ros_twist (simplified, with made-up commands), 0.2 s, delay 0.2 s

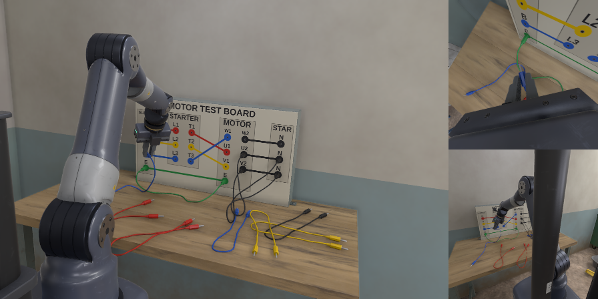R 612 171 164, 34 37 -86, 74 -68 0, 12. Base. Camera -459 -458 503, 92 30 -25, 32 -94 5

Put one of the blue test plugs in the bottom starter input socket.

twist: {linear: {x: 0.055, y: -0.054, z: 0.013}, angular: {x: 0.00, y: 0.00, z: -0.73}}
gripper: {position: 0.000}
cmd_vel: {linear: {x: 0.000, y: 0.000}, angular: {z: 0.00}}
